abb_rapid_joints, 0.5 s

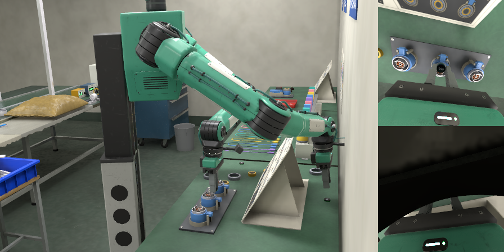R joints 56 24 -83 74 54 -73 76, 640 -134 74, 12 -5 -99, -37 -93 0, 40. L joints 51 -8 -110 98 -130 84 -83, 233 -166 86, -1 0 -100, -30 -95 1, 23. Torso joints 835. Base. Camera 195 -1530 684, -3 96 -26, 100 2 -5
T_ROB_R: MoveAbsJ [56.1,23.9,-83.3,74.5,54.2,-73.0,76.1], vmax, fine, tool0;
T_ROB_R: g_MoveTo 40.5;
T_ROB_L: MoveAbsJ [51.2,-8.2,-110.1,97.9,-130.0,84.2,-82.5], vmax, fine, tool0;
T_ROB_L: g_MoveTo 22.6;
Set_torso [835.3];
Set_base [0.0,0.0,0.0];

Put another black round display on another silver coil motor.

T_ROB_R: MoveAbsJ [56.4,23.3,-83.4,73.8,54.4,-72.6,74.0], vmax, fine, tool0;
T_ROB_L: g_MoveTo 0.7;
Set_base [0.1,-0.1,0.0];
